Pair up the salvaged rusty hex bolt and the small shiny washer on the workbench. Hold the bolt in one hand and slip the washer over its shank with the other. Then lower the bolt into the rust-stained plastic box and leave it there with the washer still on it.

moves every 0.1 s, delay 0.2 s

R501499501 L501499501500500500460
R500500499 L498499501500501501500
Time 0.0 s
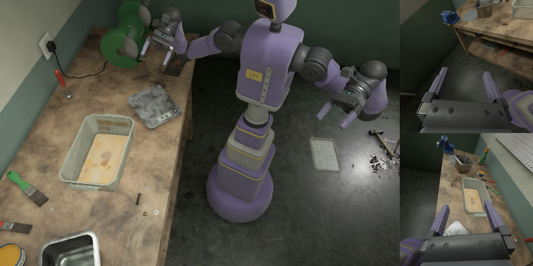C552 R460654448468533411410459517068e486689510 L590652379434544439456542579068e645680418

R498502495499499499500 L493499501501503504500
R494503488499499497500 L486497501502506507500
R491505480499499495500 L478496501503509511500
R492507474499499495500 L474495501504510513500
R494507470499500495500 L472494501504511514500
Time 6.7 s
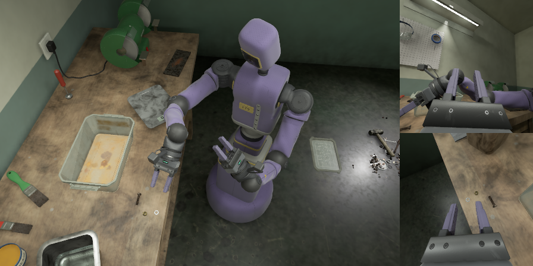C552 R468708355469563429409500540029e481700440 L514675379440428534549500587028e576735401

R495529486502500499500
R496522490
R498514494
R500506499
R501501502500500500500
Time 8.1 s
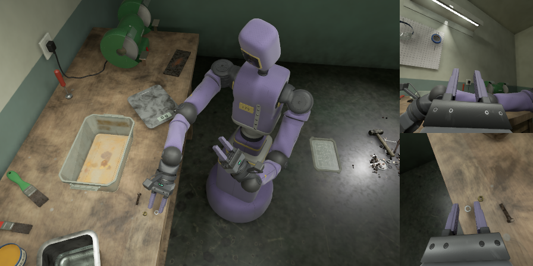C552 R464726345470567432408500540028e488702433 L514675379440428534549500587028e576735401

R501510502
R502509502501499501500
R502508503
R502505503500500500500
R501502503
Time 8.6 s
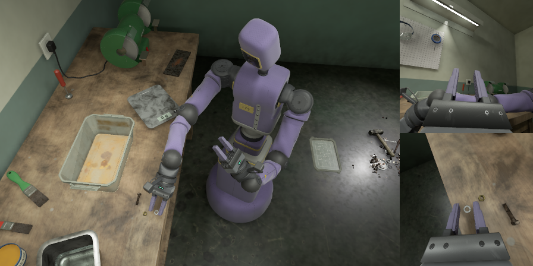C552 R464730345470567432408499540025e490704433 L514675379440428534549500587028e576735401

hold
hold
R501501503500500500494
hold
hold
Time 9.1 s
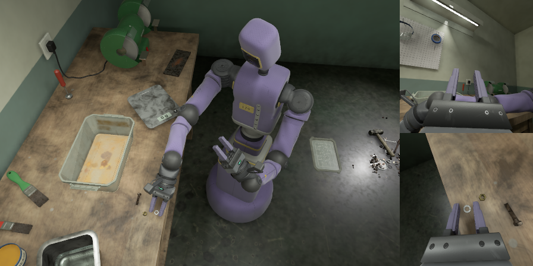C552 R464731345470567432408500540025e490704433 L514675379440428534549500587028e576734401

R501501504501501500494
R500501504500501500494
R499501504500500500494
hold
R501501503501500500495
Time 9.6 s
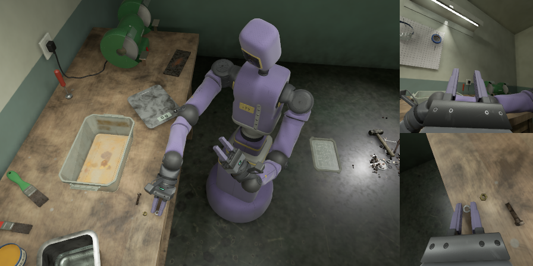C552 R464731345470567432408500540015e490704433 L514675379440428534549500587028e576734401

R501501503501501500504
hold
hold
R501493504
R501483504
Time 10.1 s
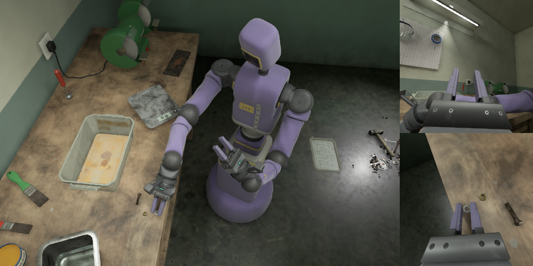C552 R464731345470567432408500540015e490704432 L514675379440428534549500587028e576734401

R503472503499499499500
R507468504499498496500
R512472505498497490500
R517479506497496485500
R519483506496496483500
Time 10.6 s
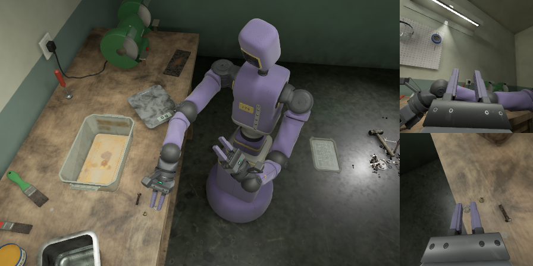C552 R465719345475568431408505538015e489699433 L514675379440428534549500587028e576735401

R520485506496496482500
R520486506496495482500
R520486505496495483500
R520486505497495483500
R520486506497495482500
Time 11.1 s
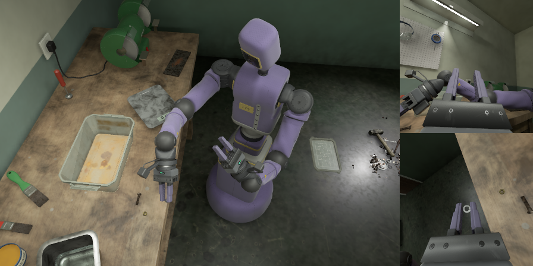C552 R475711347503566425412538529015e486698435 L514675379440428534549500587028e576735401

R520485506496495482500 L501501498500498501500
R519485506496495482500 L501504493500495502500
R519485506496495482500 L501508486500491503500
R519485506496496483500 L501512479501488503500
R519484506496496483500 L501514476501486504500
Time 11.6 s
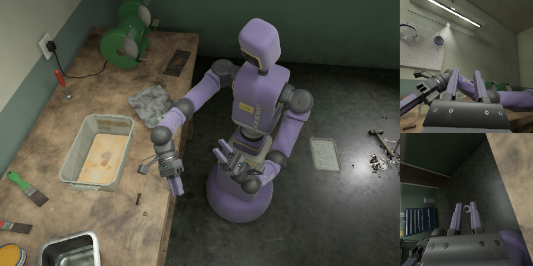C552 R485703349532554422428567518015e485699435 L514677376439427531545501590028e575735402

R519484506496495482500 L502514474501484505500
R519485506497495482500 L502514474502484505500
R519484506497495483500 L501513474502484505500
R518484506496495483500 L500512476501485504500
R516485505496496484500 L498510480501487503500
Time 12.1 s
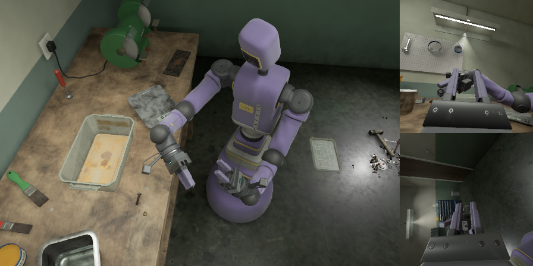C552 R495694351554534423454588507015e486703436 L514685361440421511518501598028e572735403

R513488505497497488500 L493504488501492502500
R509492504498498492500 L489499495500496501500
R505496503499499496500 L488497499
L490497502
L496497503
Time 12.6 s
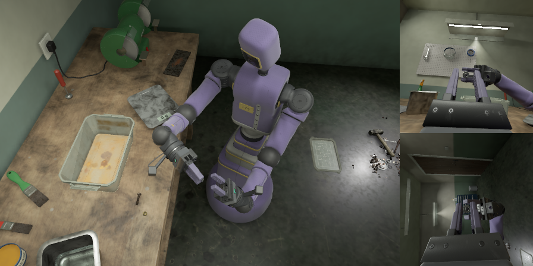C552 R501688352564516425475597500015e487707435 L509689353443418501501500600028e567729401

hold
hold
L502499502
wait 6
L498497503500500501497
L494495504
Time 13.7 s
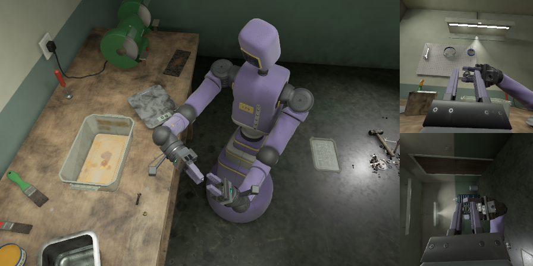C552 R501688352564516425476597500015e487707435 L507688353442418501501500600028e565727401

L493494504
L494495504
L497497504
hold
hold
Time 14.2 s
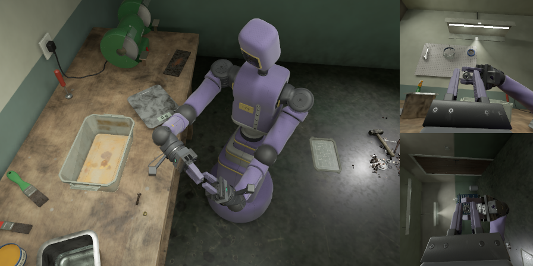C552 R501688352564516425476597500015e487707435 L503687354443418501501500600025e563724400

L503498502500500500475
hold
hold
hold
hold
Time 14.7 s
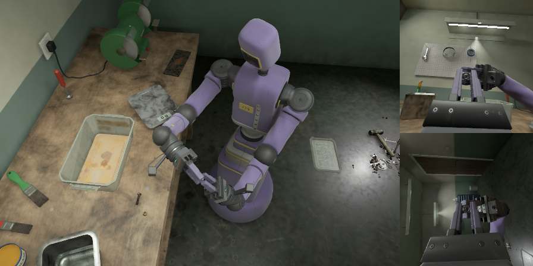C552 R501688352564516425476597500015e487707435 L503687354443418501501501600015e562724400

hold
R502499502500499500511
hold
R502499503500500500500
hold
R501500502
hold
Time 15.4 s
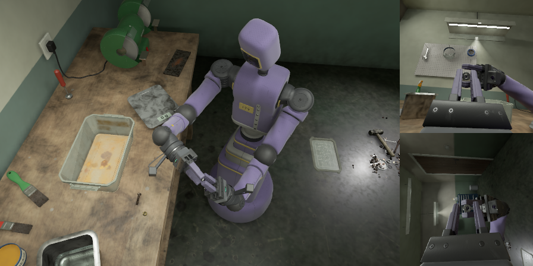C552 R501688352564516425476597500026e487707435 L503687354443418501501500600014e562724400

R498498502
R492496502
R485497502500501502500
R480501502501501505500
R478507503503502509503 L502498504500501499500
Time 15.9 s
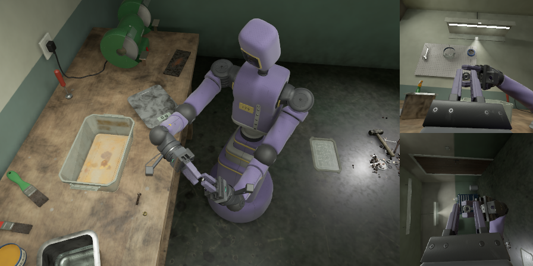C552 R498687352564516425475597500026e487705435 L503687354443418501501500600014e562724400

R480513504504503514500 L502496505500501496500
R481517504504504517500 L502493507500501491500
R481518504504505517500 L501491509500501487500
R481517504505504517500 L501490510500501484500
R482517504505504517500 L501489511500501482500
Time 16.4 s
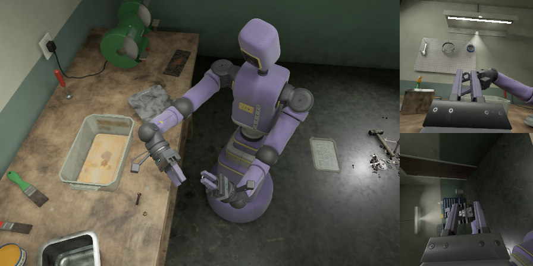C552 R485694353554535424454588508029e485698436 L502685355435424502503500600014e565727401

R482518504505504517500 L500489512499502482500
R481518504505504518500 L500489512499502482500
R481517505504504518500 L501489511500502482500
R481517505504505517500 L501489511500502482500
R481517505505505517500 L501490511500502482500
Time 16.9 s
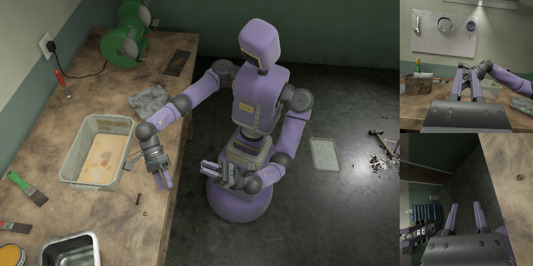C552 R473704354533557425429567520029e483695437 L502679361413450504505500600014e578729395

R481517505505504517500 L501490511500502482500
R480516505504504517500 L502490511500502481500
R480516505504504517500 L502490511500502481500
R480516505505504517500 L502489511500502482500
R480515505505504517500 L502489511500501482500
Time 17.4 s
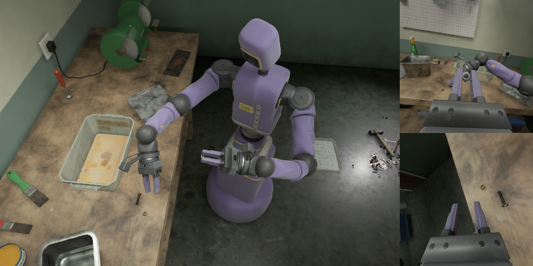C552 R461714355506570429413539531029e482696438 L502674366402484508508499600014e592713383

R481514505504504517500 L502490511500501482500
R481514506504504516500 L502490511500502482500
R485512506503503514500 L502489511500502482500
R491508504502502510500 L503489512500502482500
R495504504501502505500 L503490512500502482500
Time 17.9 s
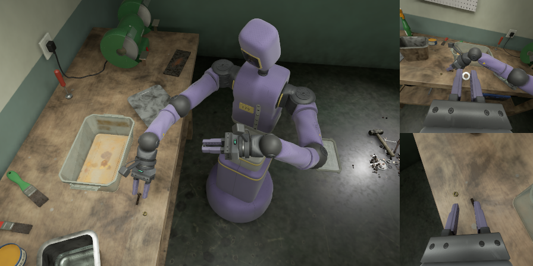C552 R449722356479574436408507539029e482697438 L502668371402518511510496599014e593694380

R500501504501501502500 L503490511500502482500
R502499503 L504489511500502482500
L504489511499501482500
L503490511499501482500
L504490511500502483500
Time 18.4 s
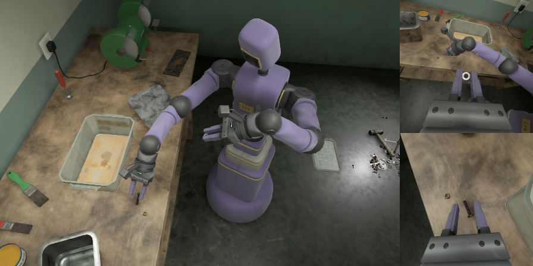C552 R447724357472574438409500541029e482698438 L503663376413548514512492599014e586677383

L504491509500502486500
L503494507499501490500
L503497505499500494500
hold
hold
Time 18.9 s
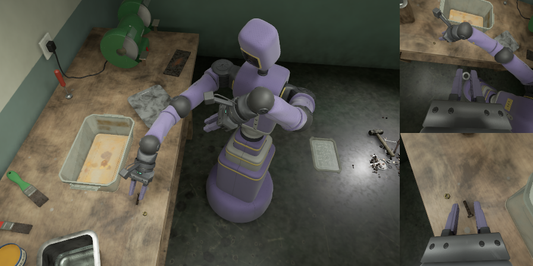C552 R447724357472574438409500541029e483698438 L504658381432572515512490599014e575662393

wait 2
R503499504
L504501503
R504499504
R504499504
hold
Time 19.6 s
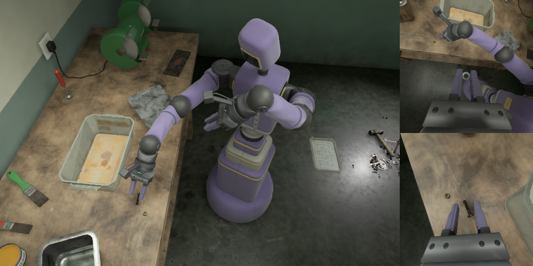C552 R447724357472574438409500541029e482698438 L505658381433572515512490599014e575661393

hold
R503500503499500500497
R503504502499500500497 L503500502
R503508502
R503510503
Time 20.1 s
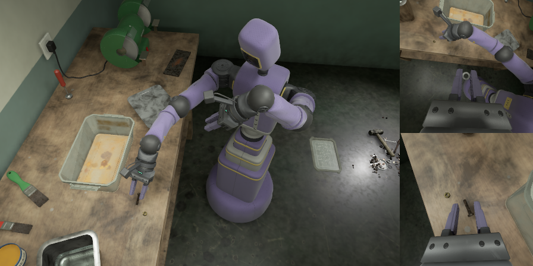C552 R447725357472573438409500541026e482699439 L505658381433572515512490599014e575662393

R502510503
R502509503
R503508503
hold
hold
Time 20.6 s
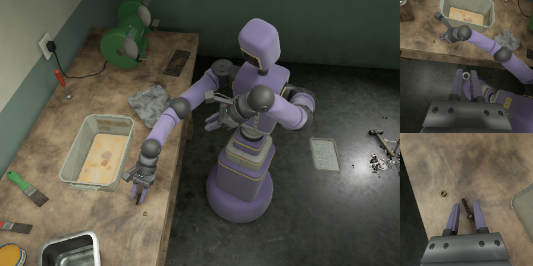C552 R447731357472573438409500541026e482701439 L505658381433572515512490599014e575662393

R503499503500500500474
hold
hold
hold
hold
hold
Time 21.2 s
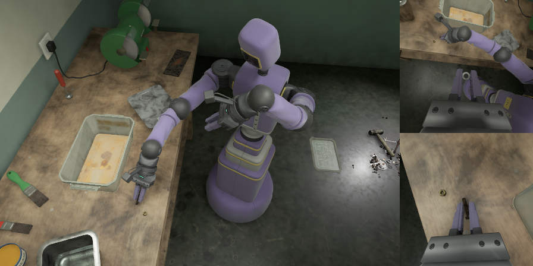C552 R447731357472573438409500541008e482702439 L505658381433572515512490599014e575662393

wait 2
R502491503
R502481503
R504470503499499500500e503489495 L502500502
R506464504498497499500
R511467505495492498500
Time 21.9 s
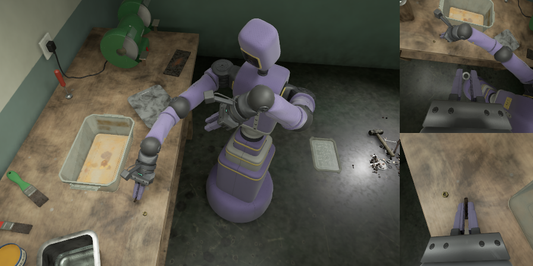C552 R447726357472573438409500541007e482700439 L505658381433572515512490599014e575662393

R515473507492488497500
R517479509490486495500
R519483509490485495500
R519485509490485495500
R519485509490485494500
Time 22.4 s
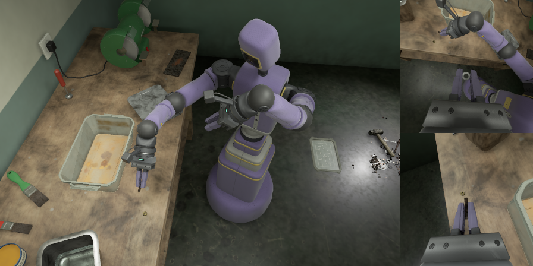C552 R453711360490565425403510522007e477699444 L505658381433572515512490599014e575662393

R519485509490484495500
R519484509490484495500
R519484509489485495500
R519485509489485495500
R519484509490485495500
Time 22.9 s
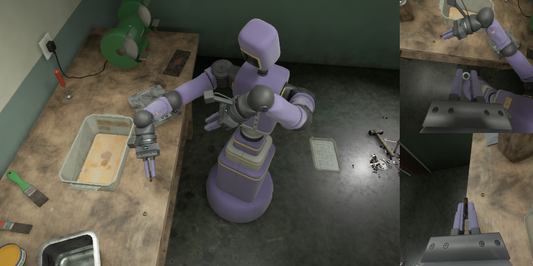C552 R463702364519549415403520490007e473703451 L505658381433572515512490599014e575662393

R519484509490485494500
R519484510490484495500
R519484511490484495500
R519483511490485495500
R518483511490485495500
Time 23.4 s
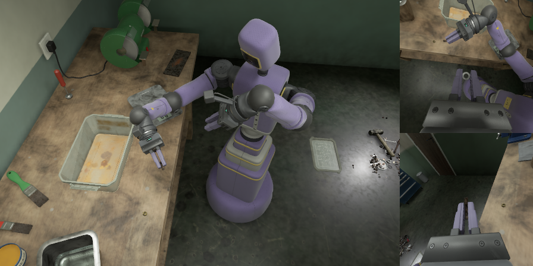C552 R472693369547529417412524458007e473706452 L505658381433572515512490599014e575662393

R518484511490485495500
R519484511490485495500
R518484511490485495500
R518483512490485495500
R518484512490485495500
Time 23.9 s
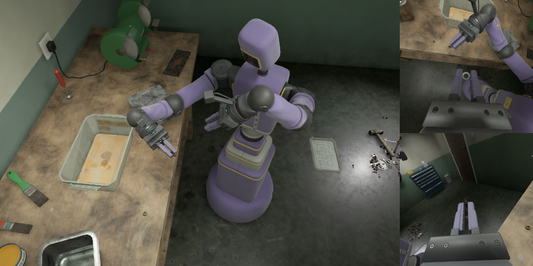C552 R481685374571508431431520431007e475707449 L505658381433572515512490599014e575662393

R518484513490485495500
R518484513490485496500
R518484513490485496500 L502501502
R517485513490485495500 L498503503
R515486512491486495500 L493506504
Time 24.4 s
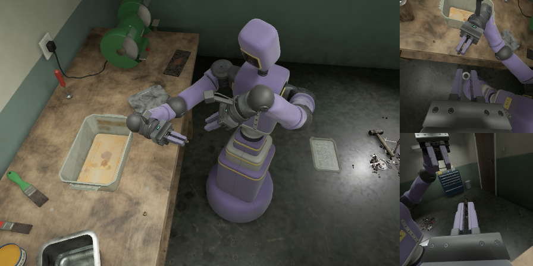C552 R490676380588489454455510411007e478705444 L505658381433572515512490599014e575662393

R512489510494490497500 L488510506
R509493507496494498500 L487512507
R506497505497497499500 L490510506
R504498503499499500500 L494508503
R503499502 L497507503
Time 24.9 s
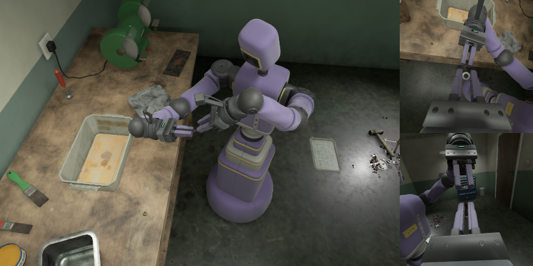C552 R495670384594479474474500404007e482702439 L499663383433572515512490599014e572664393

L499506503
hold
L502501501
L502500501
hold
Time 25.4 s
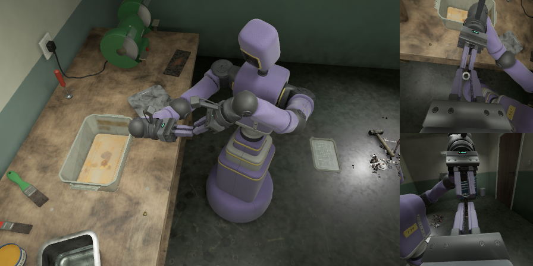C552 R495670384594479475474500403007e482702439 L497666384433572515512490599014e571666392

hold
hold
hold
R503500501
hold
R503499502
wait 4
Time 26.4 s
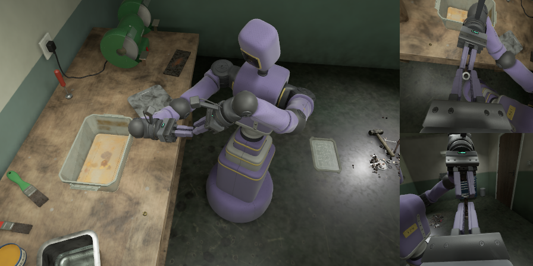C552 R495670384594479475474500403007e482701439 L497666384433572515512490599014e571666393

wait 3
L501500501
L500500501
L500501502500500499500
L501502502
L502503502
L503503501500500502500
L503502501501499507500
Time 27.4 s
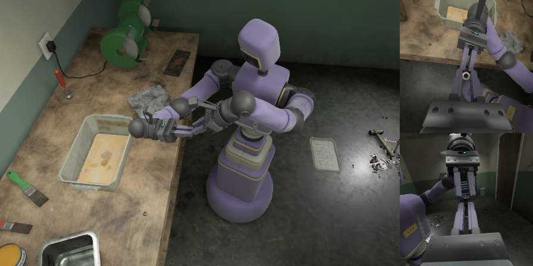C552 R495670384594479475474500403007e482701439 L496666384433573515512490599014e570665393

L504501501502499513500
L504501502502499516500
L504501502502498517500
L503500502502498517500
L502501502502499517500
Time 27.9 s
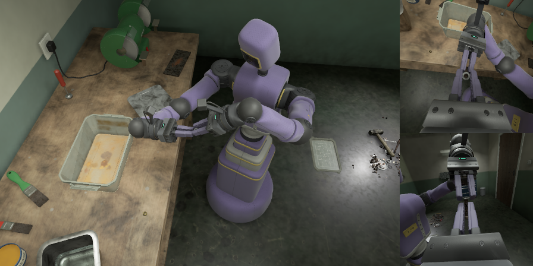C552 R496671384595480475474500403007e482701439 L496667384421560515511490599014e578672387

L502501502502499515500
L502501502501499512500
L501501502501499510500
L501501502501499509500
L501501502501500508500
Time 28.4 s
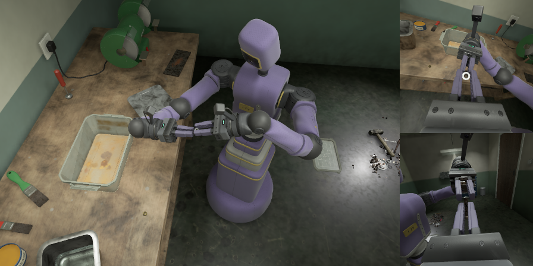C552 R496671384595480475474500403007e482701439 L497666384407533514511490599014e587684381

L500501502501500506500
L500502502501500501500
L500501502500500497500
L500500502
hold
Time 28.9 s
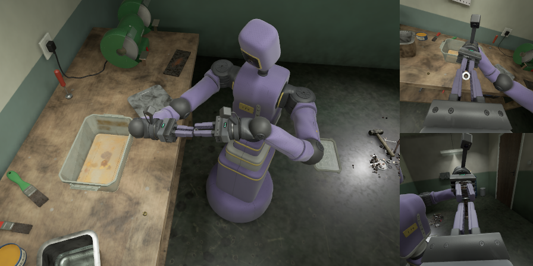C552 R496670384594479475474500403007e482701439 L496667384403521514512490599014e589688380

hold
L501501502500501498500
hold
L501501502500500499500
L501501502500500499500
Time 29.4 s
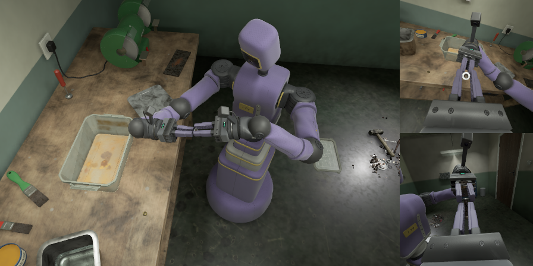C552 R495670384594479475474500403007e482701439 L496667384404525514512490599014e588687381

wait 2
L501501502500500502500
L501500502501500505500
L502499502501499506500
L502499501500499505500
L501500502500500501500
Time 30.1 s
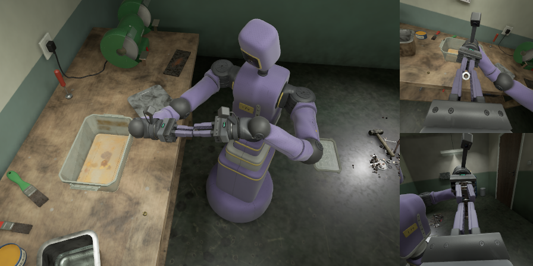C552 R496670384594479475474500403007e482701439 L496667384403521514512490599014e588688381

L501500502500501498500
hold
hold
hold
L502500502500500500514
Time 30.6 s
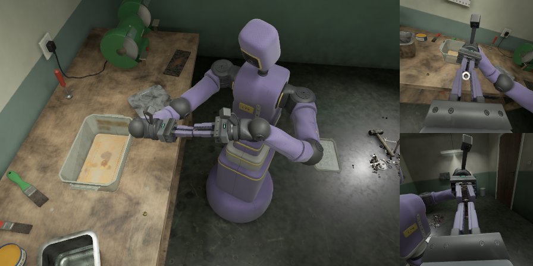C552 R496670384594479475474500403007e482701439 L496667384403519514512490599014e589689380

hold
hold
L501499501
L504498500
L510495500
L518494499
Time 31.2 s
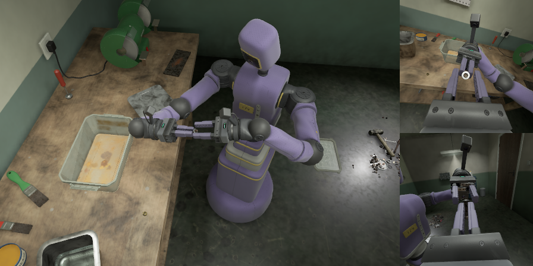C552 R496670384594479475474500403007e482701439 L496667384403520514512490599028e589689380

L525493498
R501500502501501500500 L531493498
R498500501502503500500 L538495497
R492499500504506501500 L536497497
R486499498507510501500 L526498498
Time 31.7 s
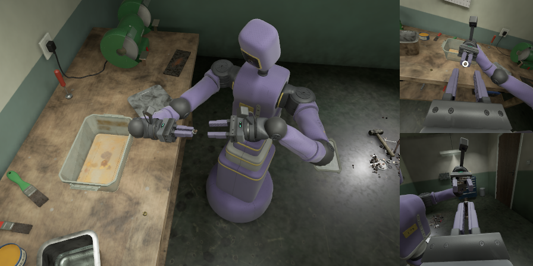C552 R495670384594479473473501404007e482701439 L509664382403519513512490599028e597689380

R480500497509513501500 L514498500
R478501496510515501500
R477501496510515501500
R477502497510515501500
R477502498510515501500
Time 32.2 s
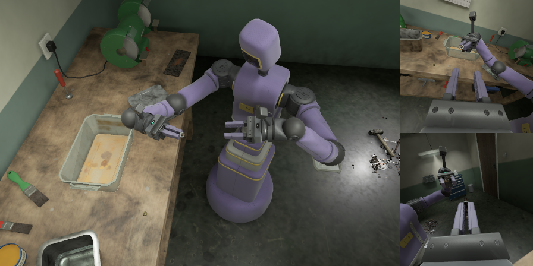C552 R485671381586487451452514413007e478700444 L518663381403519514512490599028e606691381

R477503498509515502500
R477503499509515502500
R477504500509515502500
R476505500509516503500
R476505501509516503500
